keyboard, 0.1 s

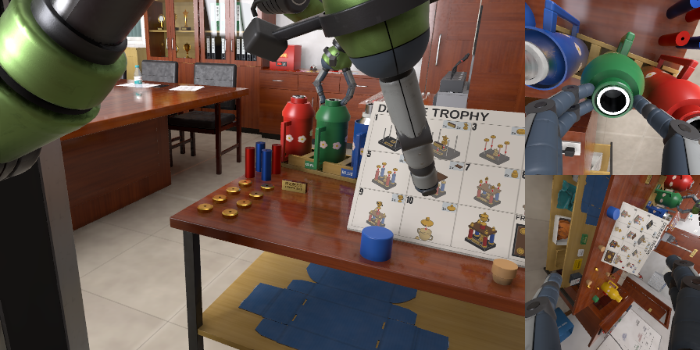R 113 48 350, 41 60 69, -14 -70 70, 126, tips 0 -75 146, 12 74 147, -12 74 147. L 218 177 1259, 0 100 0, -92 0 40, 46, tips 0 33 146, 12 -30 147, -12 -30 147. Base. Camera 405, 0 32 95, 100 -1 0

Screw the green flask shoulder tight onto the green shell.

L> e5 x17 thumb 0 -13 -4 index 0 9 -2 middle 0 9 -2
